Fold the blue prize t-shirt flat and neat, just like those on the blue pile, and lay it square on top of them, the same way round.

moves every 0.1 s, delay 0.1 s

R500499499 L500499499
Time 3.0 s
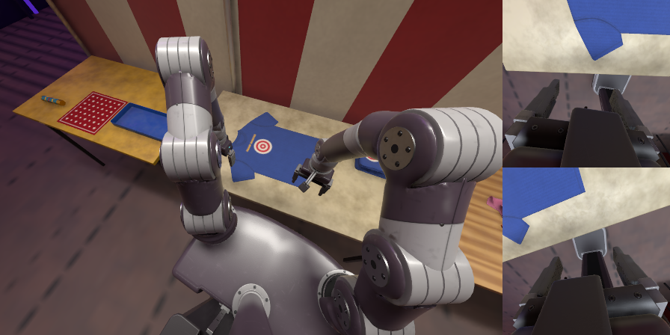C561 R552661320500600499587499451094e554545281 L468673359500600501587500450094e470551331 E530560

R505500499
R513501501501500500500
R520502502 L501499498
R523502502501500499500
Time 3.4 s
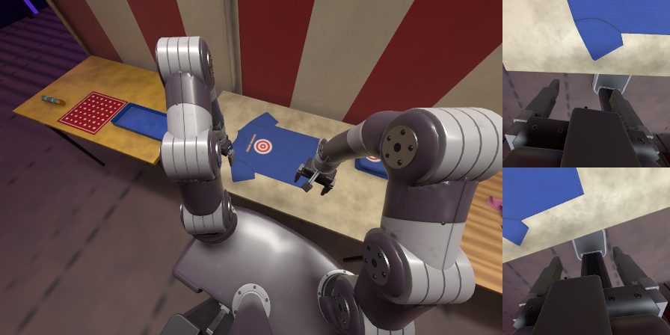C561 R555662320500600500587500451094e555546282 L468673359500600501587500450094e470551331 E530560

R525503502502500499500
R527503503502500499500
R530503504502500499500
R532503504502500498500
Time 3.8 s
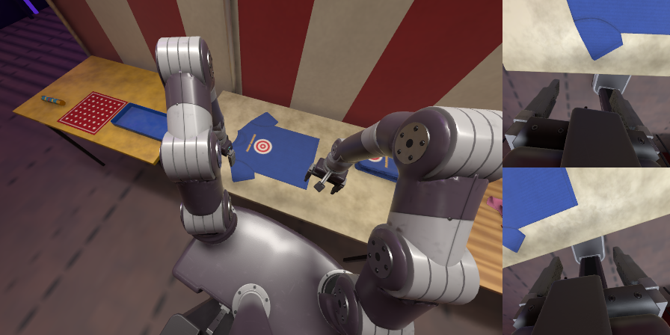C561 R566663322501600502587500451094e560547283 L468673359500600501587500450094e470551331 E530560

R533504504
R535504505502500498500
R537504505
R537504505502500498500
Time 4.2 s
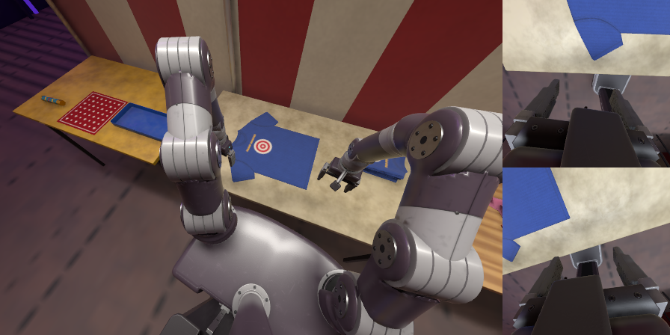C561 R578665324502600504587500451094e568549284 L468673359500600501587500450094e470551331 E530560

R538504505502501498500
R539504505503500498500
R540504506
R540504506502500498500
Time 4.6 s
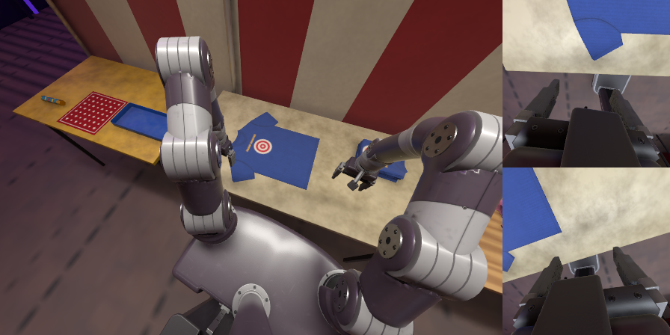C561 R593667327504600506587500451094e576552285 L468673359500600501587500450094e470551331 E530560

R540504506503501498500
R540504506
R540504506502500498500
R540504506502500498500
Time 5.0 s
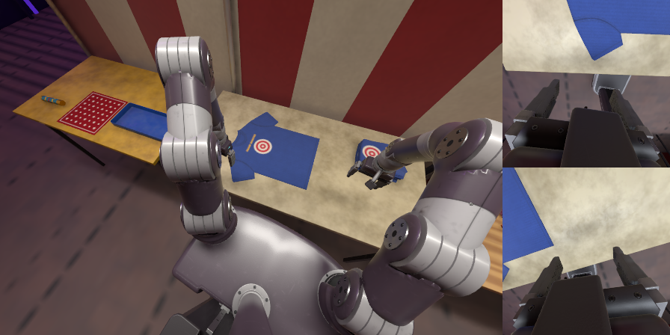C561 R612669330505599509587500450094e585557286 L468673359500600501587500450094e470551331 E530560

R539504506503500498500
R538504506503500498500
R537504506502500498500
R536504506502500498500
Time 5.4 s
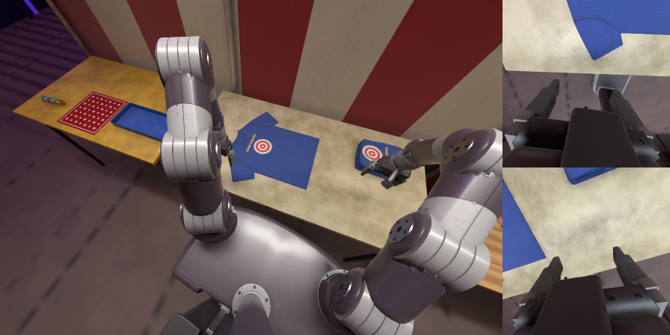C561 R628671333507599513587500451094e594563287 L468673359500600501587500450094e469551331 E530560

R535503506
R533503505502500499500
R531503505502500499500
R530503504502500498500
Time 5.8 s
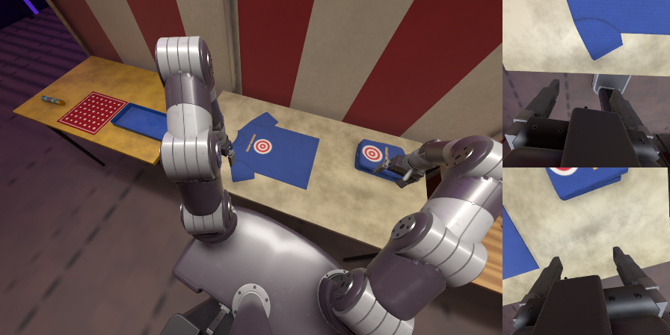C561 R642673336508599515587501451094e601571287 L468673358500600501587500450094e469551331 E530560

R527503504502500498500
R525502504
R523502503502500499500
R520502503502501499500
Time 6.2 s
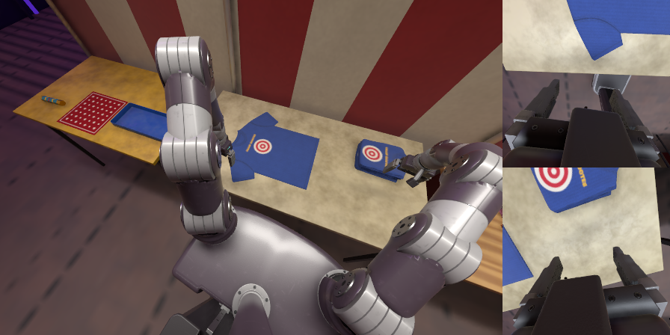C561 R652675337509598516587500451094e607578287 L468673358500600501587500450094e469551331 E530560

R514501502
R506500500501500499500
hold
hold
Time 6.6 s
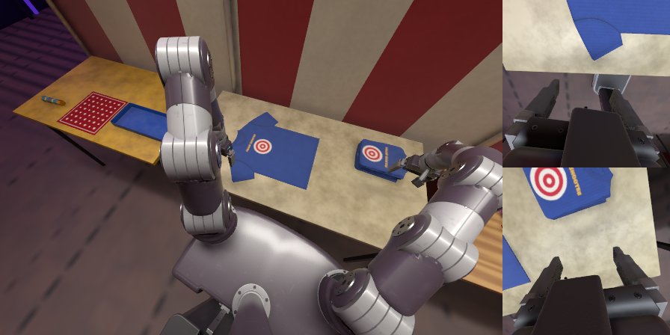C561 R658676338510598518587500451094e610583287 L468673358500600501587500450094e469551331 E530560

hold
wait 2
R499498499
hold
hold
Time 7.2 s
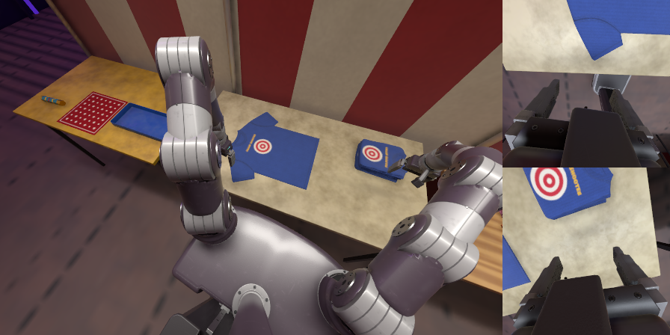C561 R658676338510598518587500451094e610583286 L468673358500600501587500450094e469551331 E530560

hold
B501505503
B502517510
B503532519
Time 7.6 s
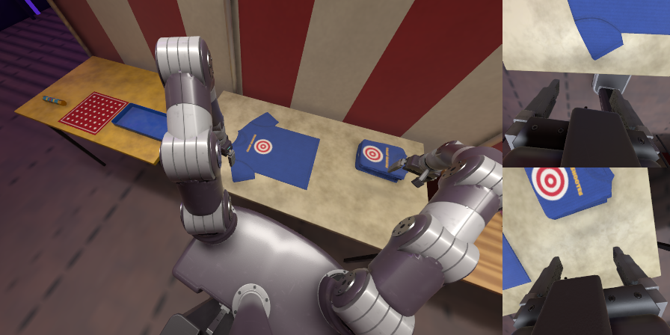C561 R658676339510598519587501451094e609583287 L467673359500600501587501450094e469551331 E530560

B504546527
B505555533
B505556534
B505550530
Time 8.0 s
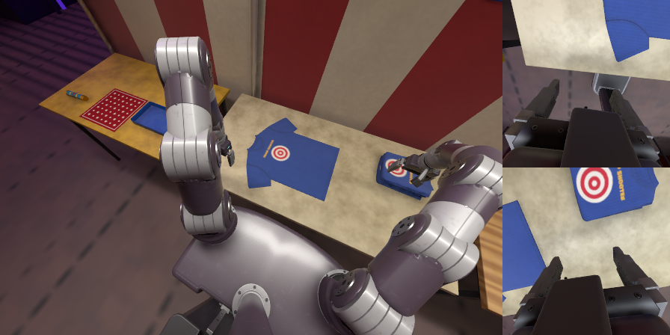C561 R657675339510598518587500451094e612582283 L467673359500600501587500450094e472552330 E530560

B504539524
B502524515
hold
hold
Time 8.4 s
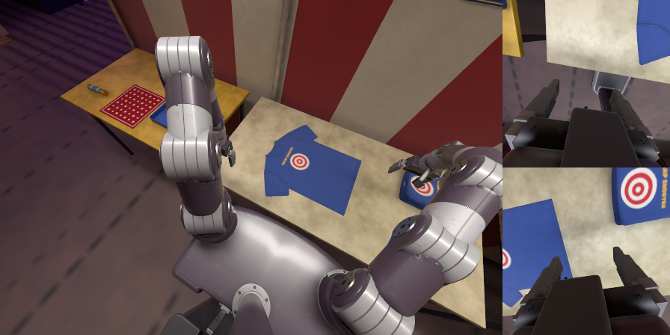C561 R659675337511598518587500450094e612583284 L469673357500600500587500450094e472551328 E530560

hold
hold
hold
hold
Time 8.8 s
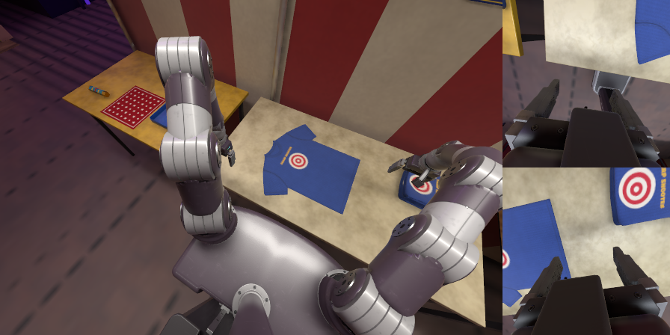C561 R658676339510598519587501451094e608583287 L467672359500600501587501450094e468551332 E530560

hold
hold
hold
hold
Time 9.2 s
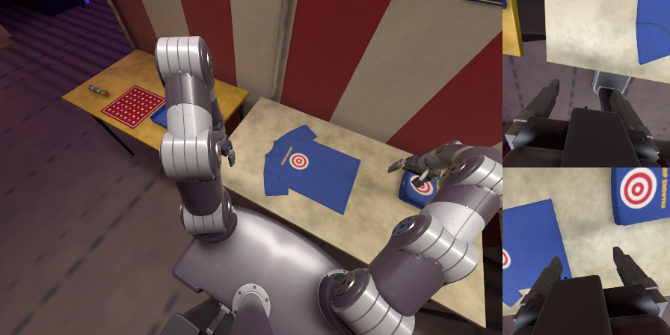C561 R658675338510598518587500451094e610583286 L468673358500600501587500450094e469551331 E530560

E499500
E486500
E459500
E427500
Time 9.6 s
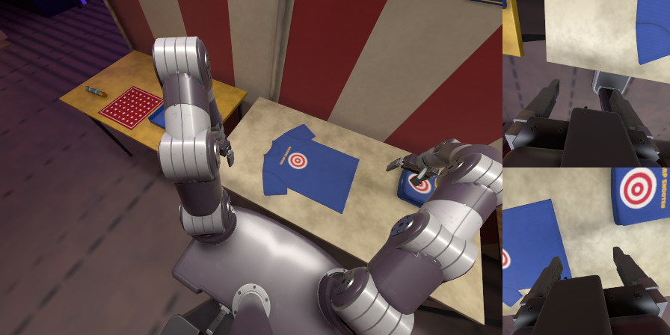C561 R656675342510598519588500453094e608583289 L465673358500600501588500452094e467551330 E528560

E404500
E400499
E419499
hold
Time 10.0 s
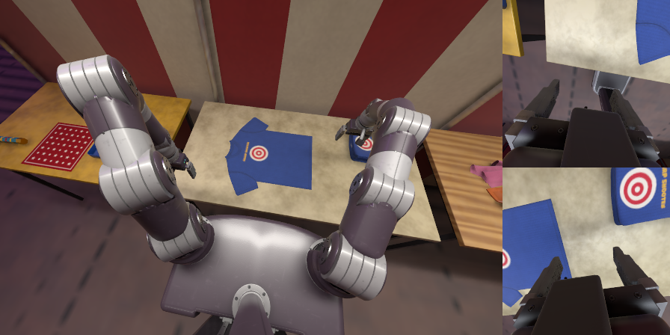C561 R605675391502598521599500488094e580583325 L422673336500600501599500487094e434551311 E507560

hold
hold
hold
hold
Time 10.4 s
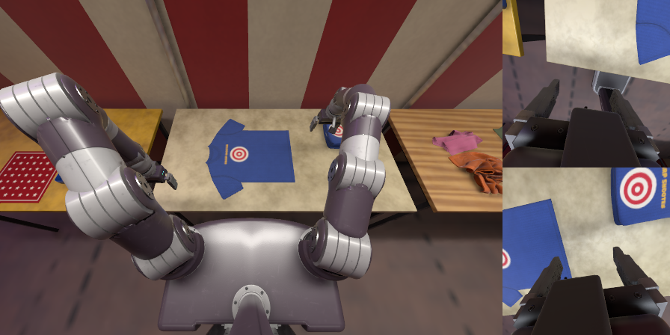C561 R585675403500598521600500500094e568583334 L410673326500600501600500499094e425551303 E500560

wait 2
R498502497500497500500 L503502502500503500500
R495505495499493499496 L505506506500507500496
R493507493499491499500 L507508509500509500500
R493508493499490499497 L508509510500510500500
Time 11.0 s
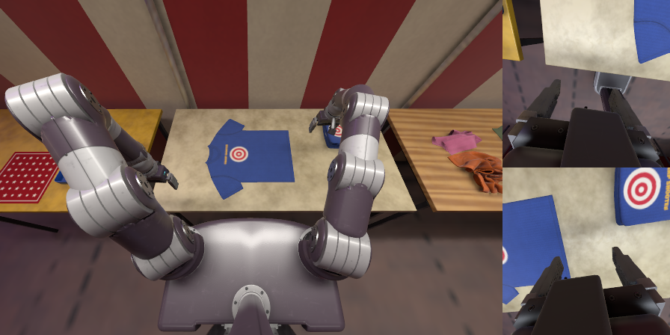C561 R584677402499598520600500506090e568583334 L411675328500600500600500493090e425552304 E500560

R492509492499489499500 L509509511500511500500
R492509492499488499497 L510510511500512500495
R491510491499488498500 L510511512501512500500
R490511490499487498497 L511512513501513500497
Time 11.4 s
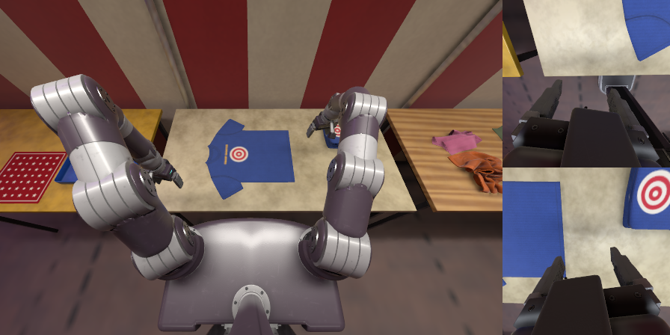C561 R580681399497598519597498522085e567583334 L415679333499600500597501477085e427556310 E500560

R490512490499486499500 L512513515501514500500
R490512490498486499497 L512513515500515499497
R489513490498485498500 L512513515500515499500
R489513489498484498496 L513514516500515500496
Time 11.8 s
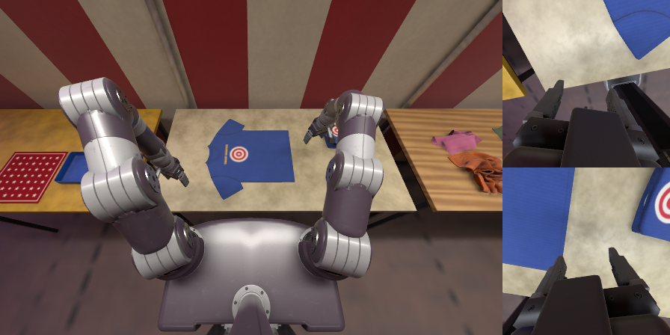C561 R577686396496599516592497539079e566584335 L419684339500600500592500460079e429561316 E500560

R489513489498484498500 L513515516501515500500
R489514488498484499497 L513514516501516500497
R488514488499484499500 L514514517501517500500
R488514489499484498497 L514515517500517500497
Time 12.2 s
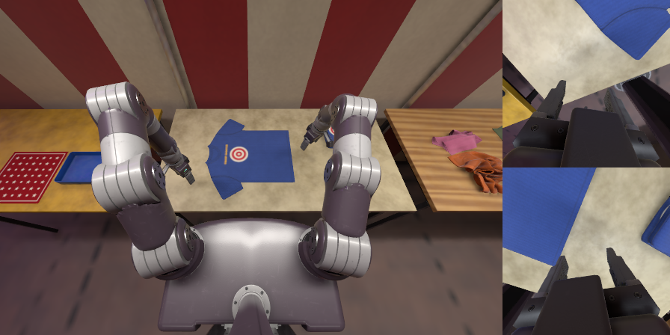C561 R571693391495599512578496562072e564586336 L425691347500600500579500438072e432568322 E500560

R488514489498483498500 L513515517500517500500
R488514489498483498496 L513515517501516499496
R488513489498484498500 L514514518501516499500
R489513488498484498497 L513514517501516500497
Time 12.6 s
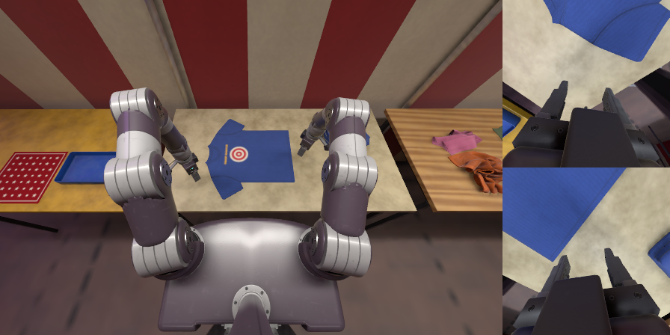C561 R566699387496600509561496579065e561588336 L431698354500600500561500421065e436575328 E500560

R489514488499484498500 L513514516500516500500
R489513489499484499497 L513514516500516500497
R489513490498485499500 L513514516501515500500
R490513490498486498497 L512513515501515500497
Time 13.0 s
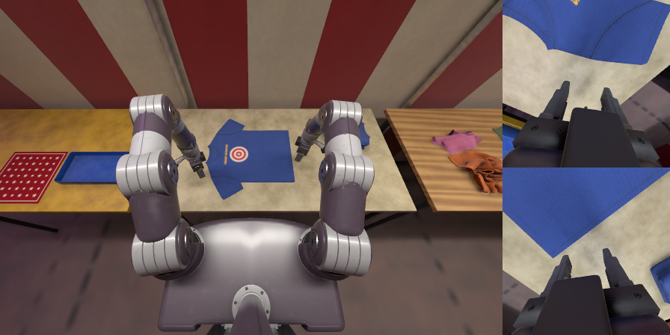C561 R562704383496600506543496590059e558591337 L436703361500600499544500410059e441583332 E500560

R490512490499486498500 L511513514500514499500
R490511490499486499500 L511512514500514499500
R491510491499487499500 L511511513501513500500
R492510492499488499496 L510510513501512500496
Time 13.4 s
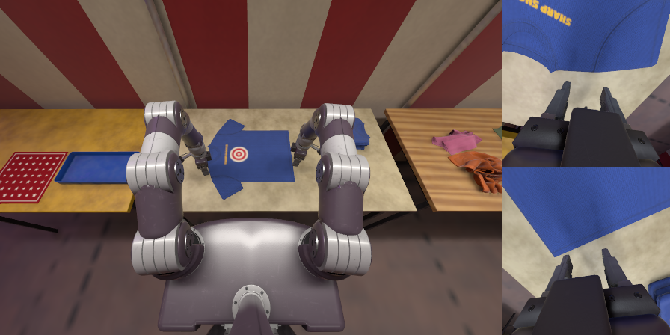C561 R558710379498600502521498598056e555594338 L441710368500600499521499402056e444590336 E500560

R493509492499489499500 L509510512501511500500
R493508492499490499500 L508509510501510500500
R494507493499491499500 L508508509500509500500
R495506494499492499500 L507506507500507500500
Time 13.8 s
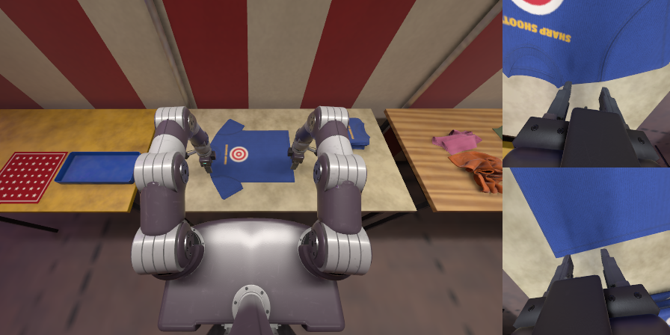C561 R555714376499600501505499600052e553597339 L445714373500600500506500400052e447596338 E500560

R497503496 L504503504501504500500
R498500498500498500497 L501500501501502500497
R500499499500500500497 L500499499500501499497
R500499499
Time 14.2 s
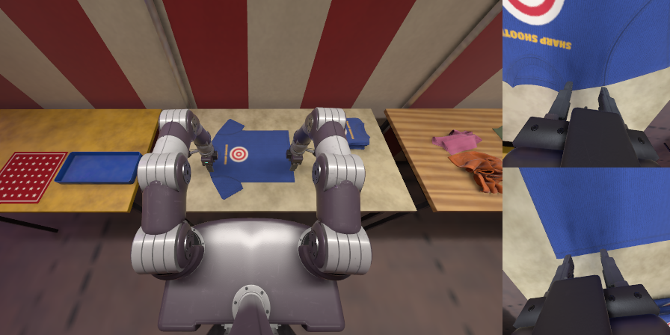C561 R553716375500600500500500600050e552598339 L447716375500600500500500400049e449599338 E500560

hold
hold
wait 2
L499498498
hold
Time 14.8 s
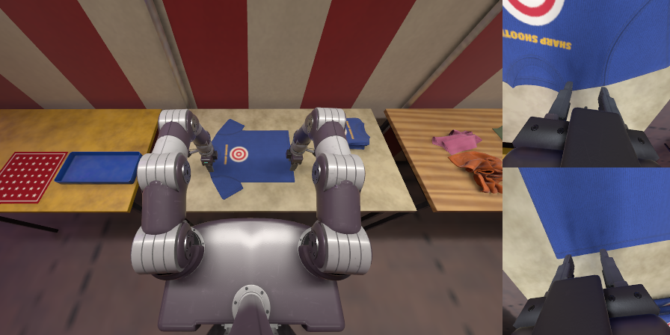C561 R553716375500600500500500600049e552598339 L447716375500600500500500400049e448599338 E500560

hold
hold
R500502499 L500502500
R500505499 L500505500
R501508500 L500508501
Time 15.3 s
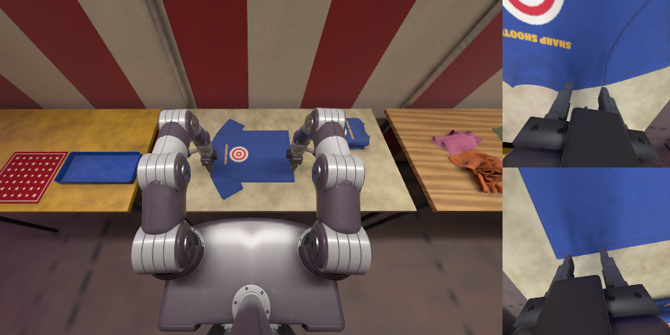C561 R554716375500600500500500600049e552599339 L446716375500600500500500400049e448599338 E500560

R501509500 L500510502
R501511499 L500511502
R500511500 L500511501
R500510500 L500510501
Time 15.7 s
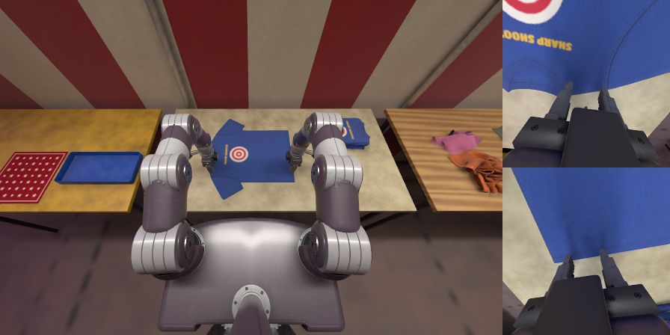C561 R554721375500600500500500600049e552603339 L446721376500600499500499400049e448604339 E500560

R500510500 L500510502
R501508499 L500508502
R501506499 L500506502
R500503499 L500503500
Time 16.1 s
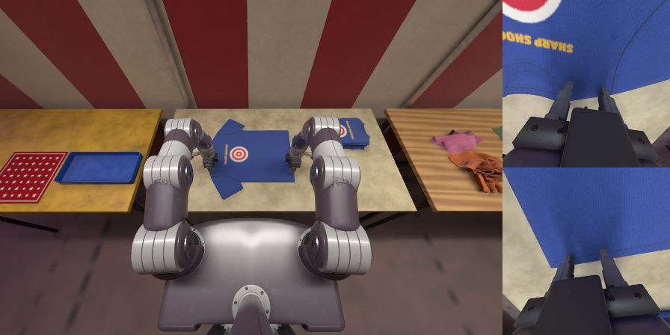C561 R554725375500600500500500600049e552607340 L446725377500600499500499400049e448609339 E500560

R500501499
hold
hold
R500500499 L500501499
R500502499 L500502499
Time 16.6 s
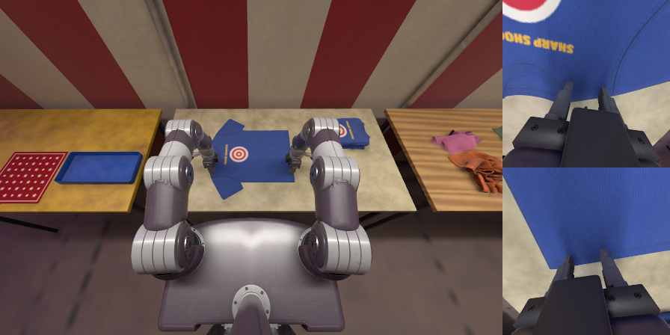C561 R554726375500600500500500600049e552608340 L446726377500600500500500400049e448610339 E500560

hold
hold
hold
hold
R500500499 L500501499
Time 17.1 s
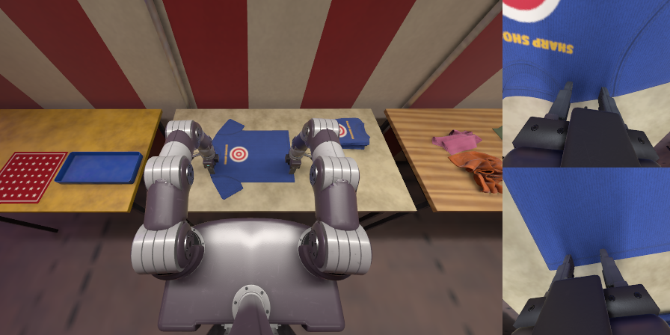C561 R554727375500600500500500600049e552609340 L446726377500600500500500400049e448610339 E500560

R500502499 L500502499
hold
hold
hold
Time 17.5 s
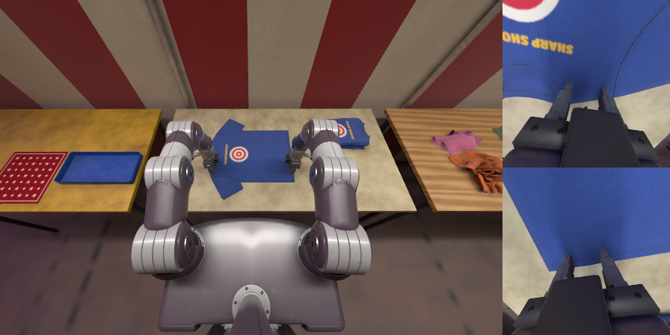C561 R554728375500600500500500600049e552610340 L446727377500600500500500400049e448611339 E500560

R500500499 L499501499
R500501499 L499502499
L500502499
hold
hold
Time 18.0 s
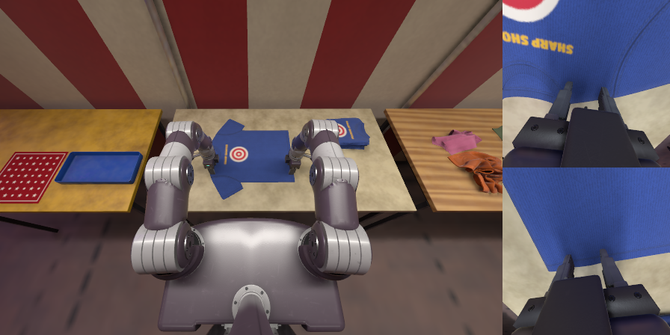C561 R554728376500600500500500600049e552610340 L446727378500600500500500400049e448611340 E500560

R499501500
R499502499
R500502499
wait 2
R500502499500500500494 L500502499500500500494
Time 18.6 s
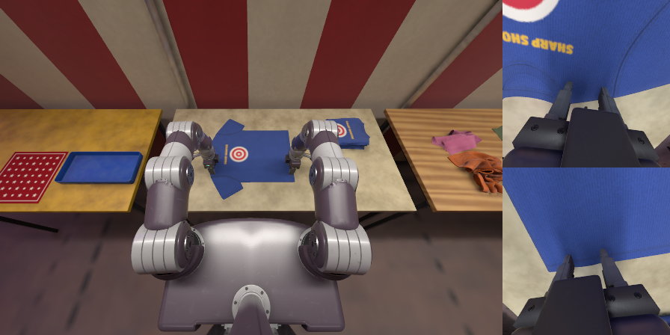C561 R554728376500600500500500600049e552611340 L446727378500600500500500400049e448612340 E500560

hold
L500502498
hold
R500502499500500500495 L500502498499499500495
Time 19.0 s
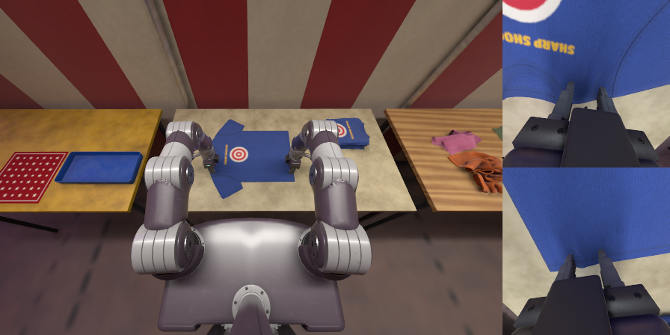C561 R554728376500600500500500600044e552611340 L446727378500600501500501400043e448611340 E500560

hold
hold
hold
R500502498500500500494 L500502498499500501495
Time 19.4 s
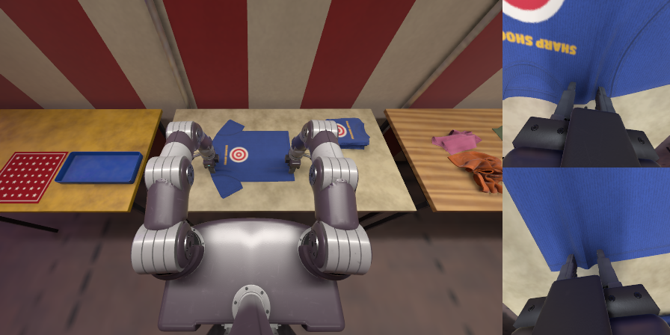C561 R554728376500600500500500600039e552611340 L446727378500600500501500400038e448612340 E500560

hold
L500502497500500500500
hold
R499502499500500500496 L500502498499500500495
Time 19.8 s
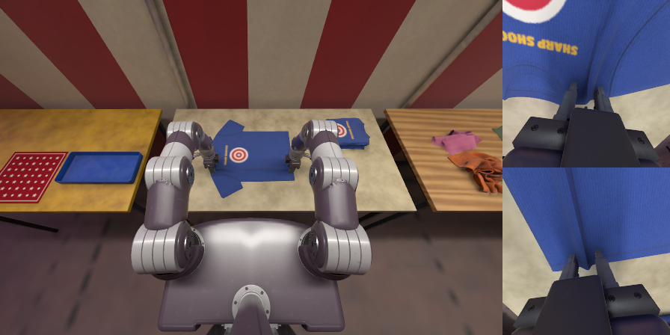C561 R554728376500600500500500600033e552611340 L446727378500600500500500400034e448611340 E500560

hold
L500502498
R500502498
R500502498500500501494 L500502498500500500494
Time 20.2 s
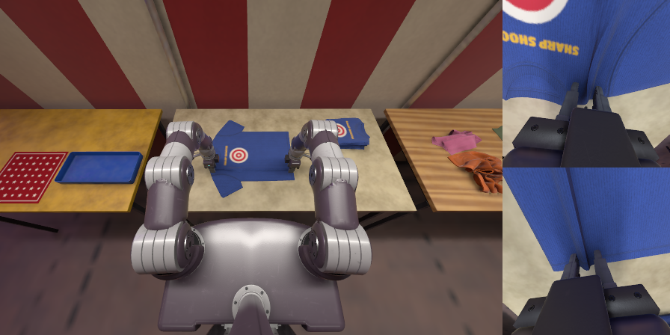C561 R554728376500600500500500600029e552611340 L446727378500600500500500400029e448612340 E500560

hold
hold
hold
R500502499500500500495 L500502498499500500495
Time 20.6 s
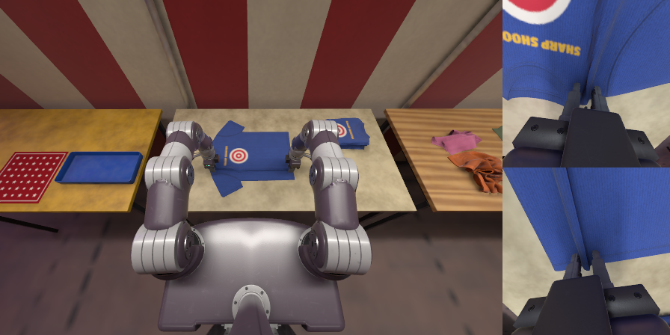C561 R554728376500600500500500600024e552611340 L446727378500600501500501400023e448611340 E500560

hold
hold
hold
R500502498500500500494 L500502498500500500495
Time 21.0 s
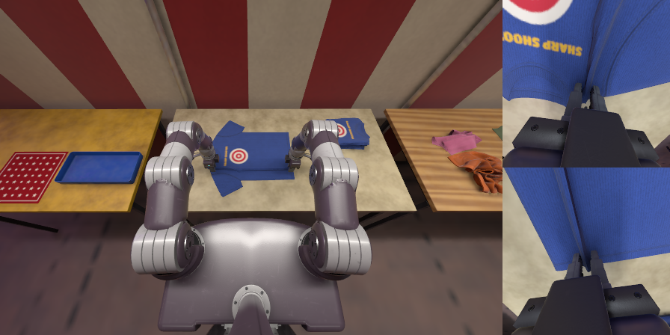C561 R554728376500600500500500600019e552611340 L446727378500600500500500400019e448612340 E500560

hold
hold
hold
R500502499500500500496 L500502498499500500495
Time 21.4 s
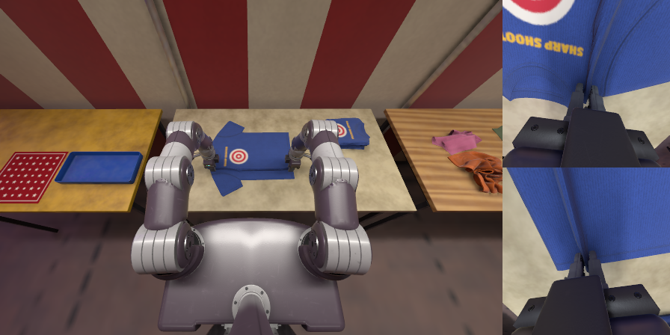C561 R554728376500600500500500600013e552611340 L446727378500600500500500400014e448611340 E500560

hold
hold
L500502498500500500500
R500502498500500500497 L500502498500500500497
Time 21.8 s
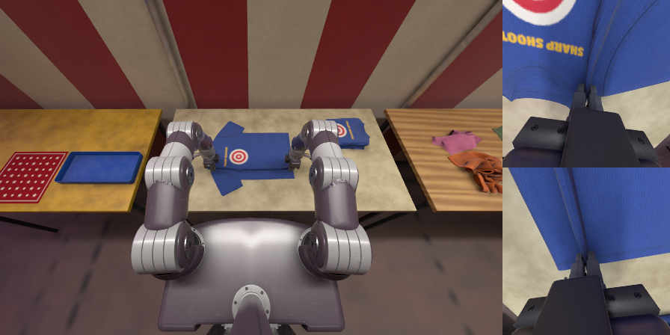C561 R554728376500600500500500600009e552611340 L446727378500600500500500400009e448612340 E500560

hold
R500502498500500500503
hold
R500502498500500500495
L500502498500500500490
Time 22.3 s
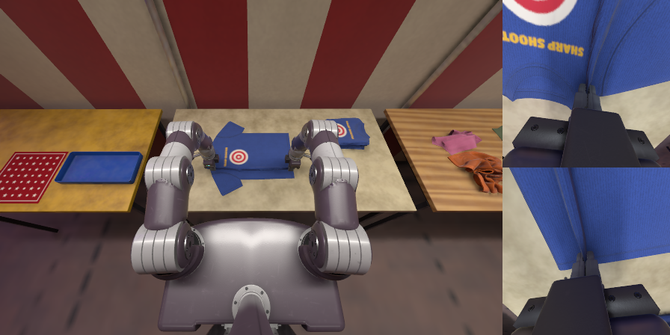C561 R554728376500600500500500600006e552611340 L446727378500600500500500400005e448611340 E500560

hold
hold
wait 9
R500496498 L500496498
R500490498 L500490498
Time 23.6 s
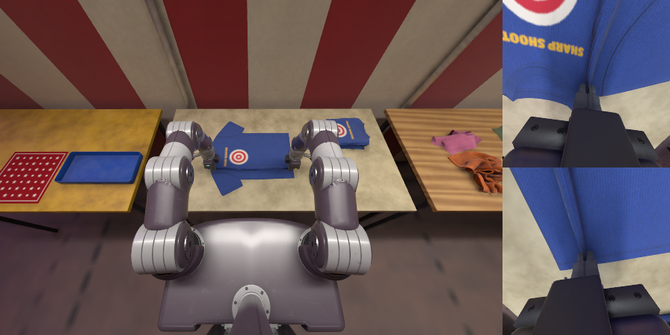C561 R554728376500600500500500600004e552610340 L446727378500600501500501400004e448611340 E500560

R500483499 L499483499
R500478499 L499479499
R500475499 L500476498
R500474498 L500474498
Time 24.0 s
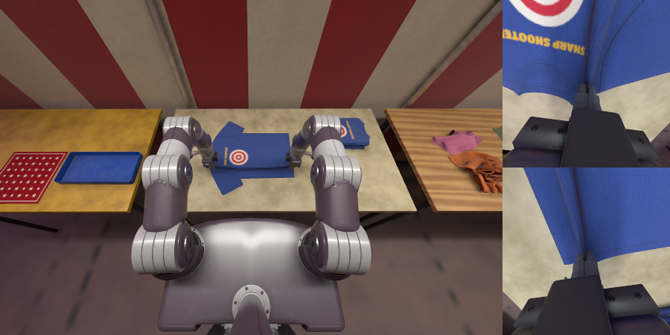C561 R554723375500600500500500600004e552604339 L446723377500600500500500400004e448605339 E500560

R501472498 L500471499
R501471499 L499470500
R500469499 L500469499
R500468499 L500469498
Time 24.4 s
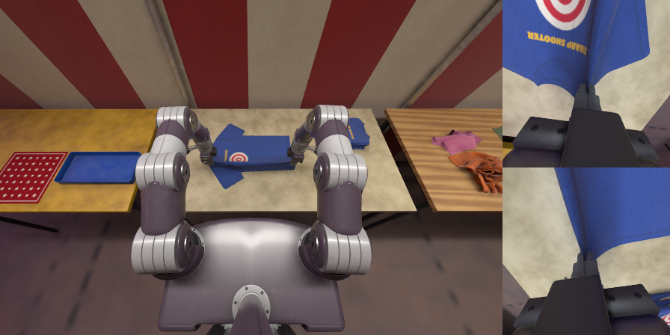C561 R554711375500600500500500600004e552594338 L446710377500600501500501400004e448595338 E500560

R500468497 L500469497
R500469495 L499469496
R500470493 L499469494
R500470492 L500470493
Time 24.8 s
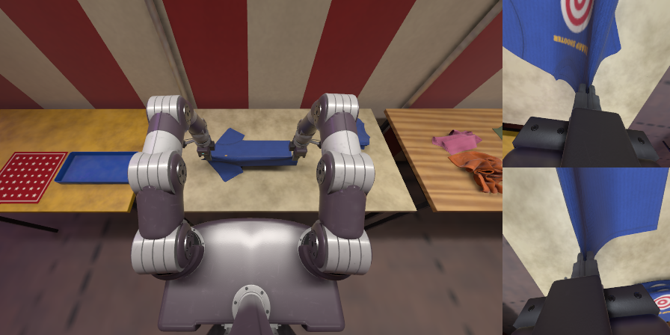C561 R554698375500600500500500600004e552582335 L446697376500600501500501400004e448584335 E500560

R501472492 L500472492
R501474491 L500474491
R500476491 L500476491
R500478492 L500478491
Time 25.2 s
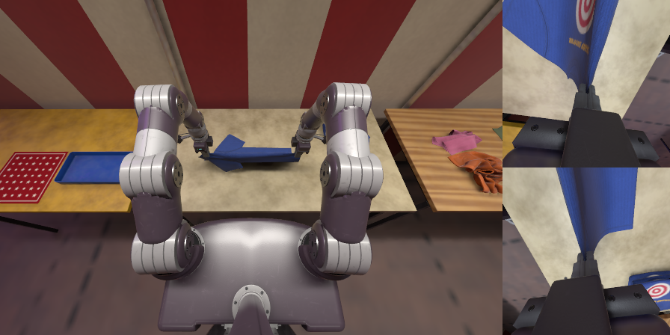C561 R554686372500600500500500600004e552572330 L446686374500600501500501400004e448573330 E500560

R500482493 L499482492
R500486493 L499486494
R500492496 L500492496
R500497498
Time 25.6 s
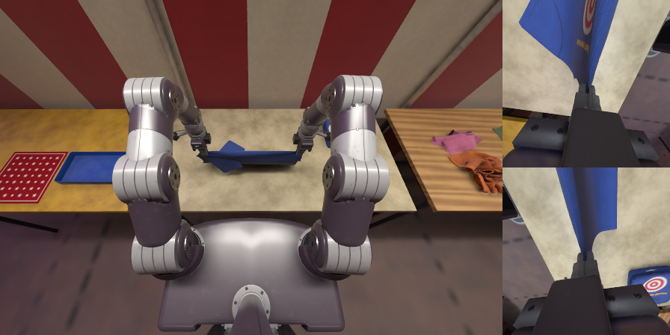C561 R554679369500600500500500600004e551566327 L446679371500600500500500400004e448567327 E500560

hold
hold
hold
hold
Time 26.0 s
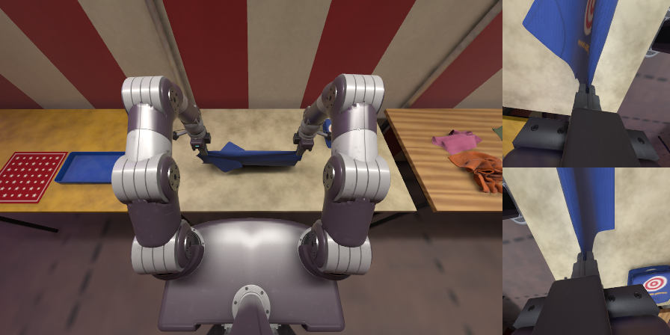C561 R554678369500600500500500600004e551565326 L446678371500600500500500400004e448566326 E500560

hold
hold
R500493498 L500494498
R500488496 L500488496
R500484494 L500483494
